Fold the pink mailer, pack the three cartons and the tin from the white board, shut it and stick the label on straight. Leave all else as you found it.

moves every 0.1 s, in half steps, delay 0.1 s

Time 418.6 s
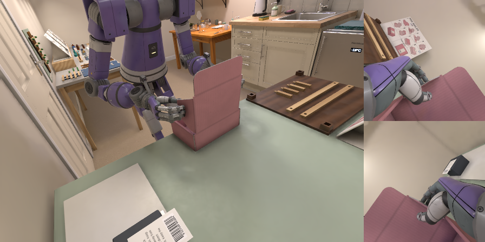C533 R490576386599500484484502401033t515524624i521571625m504572625r488567621e386577460 L538576419480500402402498520033t515478624i521428624m505432624r487430622e502583541

R494500490500492500500i500505501r500512500 L512500502500508500500i500497503m499486500r500491500
R492500490500490500500r500508500 L512500504500510500500m500495500
R491500493500486500500r500503500 L511500506500516500500i500504501m501500500
R489500494499478498500 L508498508498524501500m500503500
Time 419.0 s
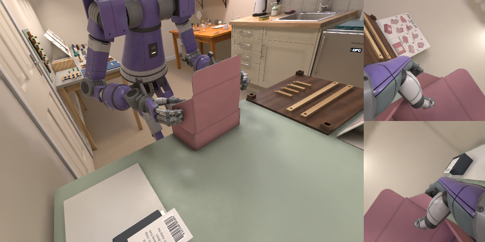C533 R489576384600500490490502400057t515511624i520584625m504583625r488583622e383575456 L540576419474500403403497526060t515489624i521415625m504414625r488417622e510582543

R487500499499468498500 L505500511497532499500m500502500
R480500498497464499500 L507500517497534499500
R473500492497468499500 L516500524497532499500
R461500484499478498500 L532500530499524498500
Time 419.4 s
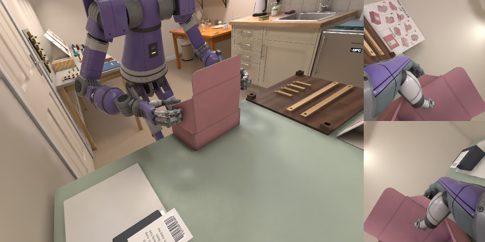C533 R486576384599499511511501401057t515511624i520583625m504583625r488584622e379572451 L541576422455499411411498545058t515490624i521417625m504417625r488417622e526575548

R447500470500490500500 L549500540
R448500469e482486494 L548500538
R468500481 L526500522
L507500506
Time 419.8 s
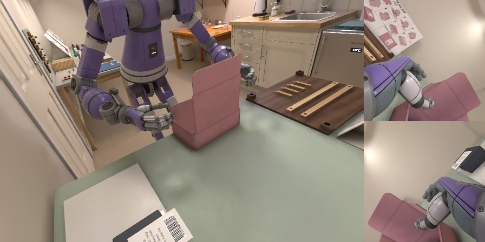C533 R476576380598499521521501402057t515511624i520583625m504583625r488584622e376569449 L549576429446499416416499554058t515490624i521417625m504417625r488417622e535568554

hold
hold
hold
R510498472 L524498484
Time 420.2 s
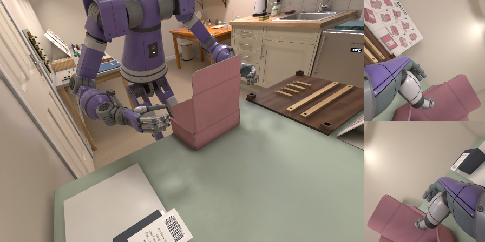C533 R475576379598499521521501402057t515511624i520583625m504583625r488584622e376569449 L550576430446499416416499554058t515490624i521417625m504417625r488417622e535568554

R521498446500498500500 L546498466
R536500440 L546500449
R544504454 L526504444
R547502478 L502502447
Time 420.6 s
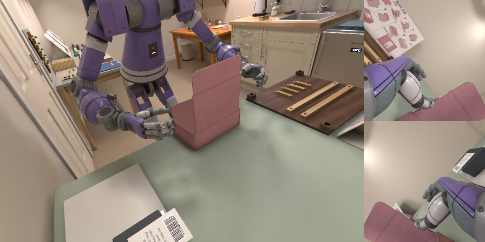C533 R480576369598499522522501402057t515511624i520583625m504583625r488584622e381570441 L557576422446499416416499554058t515490624i521417625m504417625r487417622e540567547

R548502500 L484502455
R542502517 L471502467
R536500524 L464500476t498500501
R526498532 L460498486
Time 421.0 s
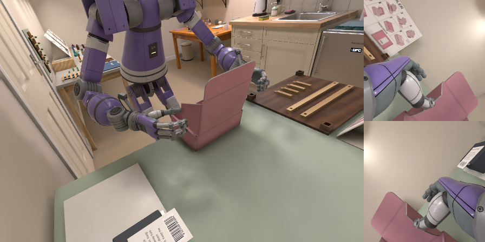C533 R489576370598499522522501402057t516511624i520583625m504583625r488584622e387571437 L554576414446499416416499554058t517490624i521417625m504417625r487417622e541569539

R523500540t498500500 L454500493t498499500
R526500543 L453500491t498499500
R532500536 L456500483t498499500
R540500524 L462500470t498500500
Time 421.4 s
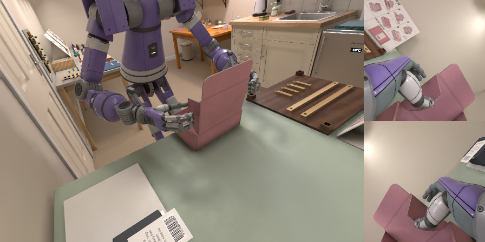C533 R495576378598499522522501402057t515511624i520583625m504583625r488584622e386572439 L544576412446499416416499554057t515489625i521417625m504417625r487417622e537572538

R543500515 L468500465
R529500507 L481500475
Rt501501500i501499500m500499501r500498500 Lt500499500i500502500m500501500r500501500
R515500515t501506500i500494500m500496501r500499500 Lt501494499i500507500m500505500r500501500
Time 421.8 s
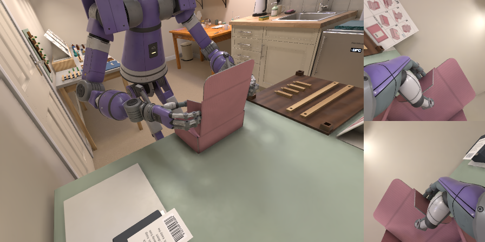C533 R500576378598499519519500402062t514511624i521588625m504588624r488584622e389573438 L542576408448500414414499552063t514489625i521412625m504411625r487416622e534574534

Rt501511499i500491500m500495501 Lt502493499i500508500
Rt501507500i500493500m500495501 Lr500501500
R518500517t500504500i500492500m500495501 L480500489t501496500i500508500r500501500
R521500519t500503500i500491500m500494501 L478500488t500497500i500509500m499505501
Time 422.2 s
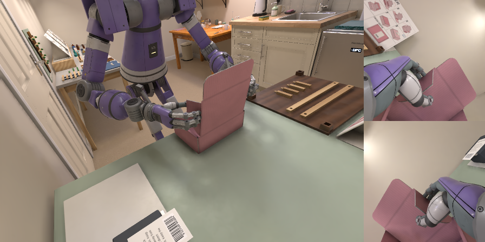C533 R500576379598500518518500402053t515519624i521587625m504588624r488584622e389573438 L541576408449500414414500551056t515483624i521412625m505411624r488416622e533574534

R522500521t500504499i500490500m500493501 L475498487t500496500m499506501r500502500
R524500522t500505499i500489500m500492501 L471498486t500496500i499510500
R526500526t500505499i500488500r500498500 L467500483t500496500
R529500527t500504500i500488500 L465500482497510503500t500496499i500511500m500507501
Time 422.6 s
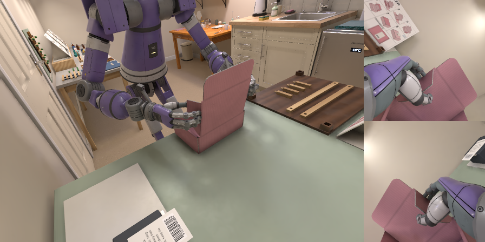C533 R500576379599500516516500401049t515524623i521587625m504588624r488584622e389573438 L541576407450500413413500550051t516478624i521413625m505411624r487416622e533575534

R531500528t501504500i500487500m500491501 L464500480t500496499i500512500
R532500530t501504499i500486500 L461500479t500496499i500513500
R535500533t500504499i500485500 L459498480t500496499m499509501
R536500535t500504499m500490501 L457498479t500496499i499515500
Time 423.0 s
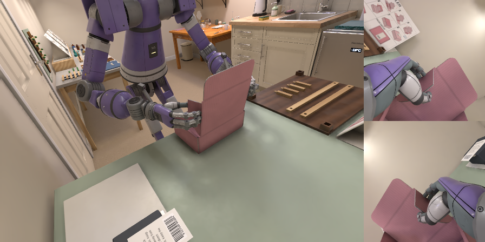C533 R500576379599500514514500401045t516528623i521588625m504589624r488585622e389573438 L541576407452500412412500548047t516474623i521412625m505411623r488415621e531576534

R539500536t500504499i500483499m500489501 L454498478t500496499
R541500537t500505499i500482499m500488501 L451498475t500496500i499516500m499510501
R542500539t500505499i500481499r500497500 L448498474t500496499i499518499m499511501
R543500541t500505499i500480499m500486501 L448498474t500496499
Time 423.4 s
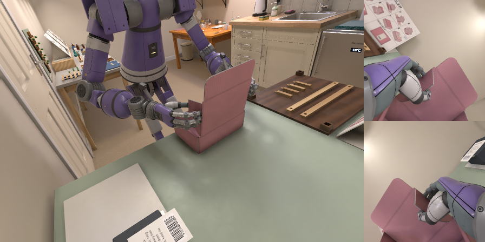C533 R501576379599500512512500401044t516532622i521590625m504591623r488586622e389573438 L541576407453501411411500547045t516469622i521410625m505409623r487414621e530576533

R544500543t500505498i500479499 L445498473t501496499i500520500m500513501r500504500
R500500500500500500500t500505498i500478499r500496500 L500500500500500500500t501496499i500521500
Rt500505498i500477499m500484501r500496500 Lt501495499i500522499m500514501
Rt501508498i499479498m499486499r500496500 Lt501490497i499522498m499514500r500504500
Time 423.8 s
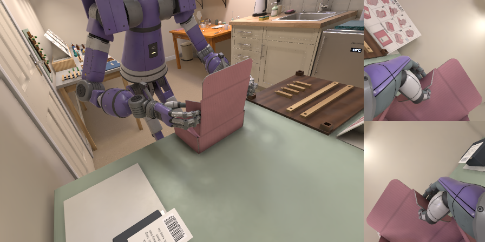C533 R500576378600501507507500400029t516536620i521579625m505581624r488584622e388573439 L542576408458501409409500542032t517466621i522421625m505417624r487416621e527578534

Rt500503500i499487499m500492500 Lt500495499m499509500r500503500
Rt499495502i500491500m500495500 Lt499503501i499510499m500505500
Rt498488504i500497501m500500501 Lt498512503i500505500m500501500
Rt499489503i500499501r500499500 Lt499513504i500502501m500499501r500501500
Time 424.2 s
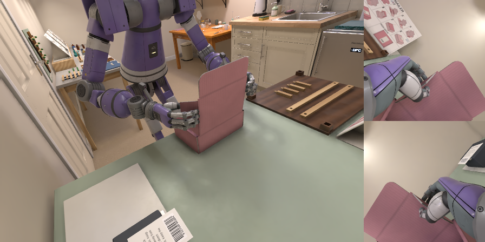C533 R500576378600500509509500400022t516537621i521573624m504574624r488581622e388573439 L543576407456501410410500544022t516463621i521426624m504425625r487419621e528577534

Ri500498500 Lt499509502
Lt500504501m500501500
Rr500499500 Lr500501500
Rt500499500
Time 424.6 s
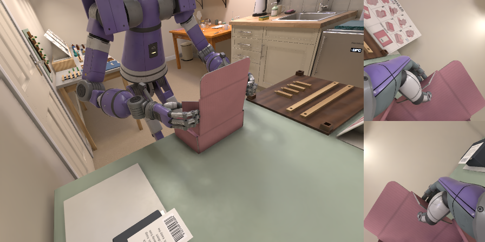C533 R500576378600500509509500400034t515528623i521577625m504578625r488580622e388573439 L542576407456501410410500544036t515474623i521423625m504422625r487420621e528577534

hold
Rr500499500 Lr500501500
hold
hold
Rr500499500 Lr500501500
hold
hold
Rr500499500 Lr500501500
hold
hold
Rr500499500 Lr500501500
hold
hold
Rr500499500 Lr500501500
hold
hold
Rr500499500 Lr500501500
hold
hold
Rr500499500 Lr500501500
hold
hold
Rr500499500 Lr500501500
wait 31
R507500512 L486500497
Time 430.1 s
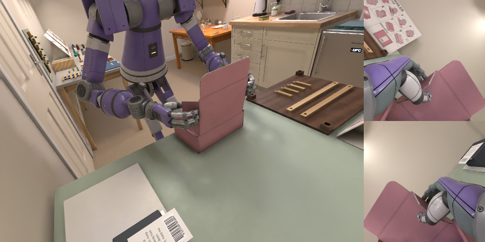C533 R500576378600500509509500400035t515527623i521577625m504578625r488575622e388573439 L542576407456501410410500544037t515474623i521423625m504422625r488425622e528577534

R504500516t500497501i500497501m500499500r499500500 L483500501t500502500i499503500m500501500r500499500
R502502516t500490501i500501501m500502500r499504500 L483500505t500509501i500499500m500498500r500495500
R501502517t500485501i500505501m500504500r500506500 L483500505t500514501i500495500m500496500r500493500
R501502517t500486500i500505500m500504500r500507500 L485502506t500513501i500496500r500493500
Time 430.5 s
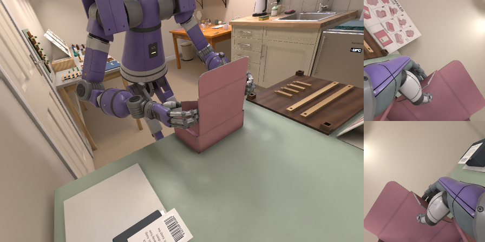C533 R499576379600500510510500400043t515522624i521579625m504580625r487577622e388573440 L541576409456501410410500544045t515479624i521420625m504418626r488422622e528577535

R497500514i499503500r500505500 L489502509m500499500
R486500508500494500500 L499500518500506500500m500502500
R471498503500490500500t500499500 L509498527500510500500
R460496497500488500500 L519496535499512503500
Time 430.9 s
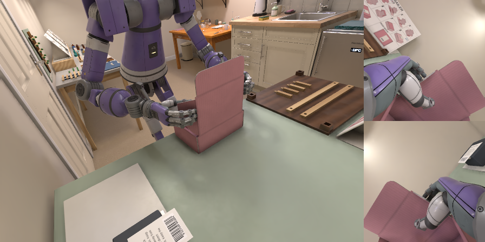C533 R496576382599500512512500401058t515511624i521584625m504584625r487583622e386573442 L540576412453501412412500547058t515489625i521416625m504416626r488417622e528577538

R454496493502488499500i500499500m500499500 L525494539499512503500
R451498486502492499500 L532496541498510501500
R449498480500496500500 L538498540
R445500473 L545500542500502500500
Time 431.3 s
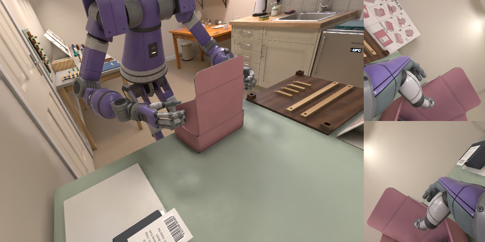C533 R487575380598500519519501402057t515511624i521583625m504583625r487583622e382572445 L546575420447499415415500553057t515489625i521417625m504417626r488417622e535571545

R448500469500498500500e487492501 L546500537
R467500479e490494498 L531500522
Re497498497 L511500506
hold
